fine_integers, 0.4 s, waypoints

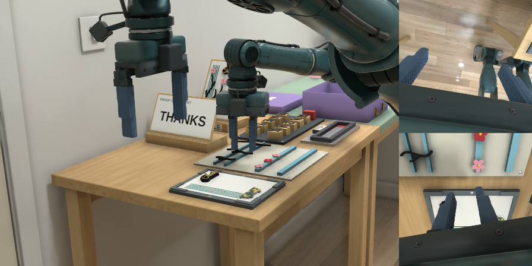R 444 -42 73, 1 0 -100, -97 -24 0, 31. L 353 369 232, 0 0 -100, 0 -100 0, 110. Base. Camera -160 984 420, 56 -79 -26, -82 -57 -4
44430,-4194,7277,-24717,19383,-114,3100,35328,36878,23225,31411,21,6,11000,0,0,0

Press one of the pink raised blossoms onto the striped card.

42182,-7387,6415,-25793,18091,-40,3100,35328,36887,23209,31420,21,5,11000,-6,3,1
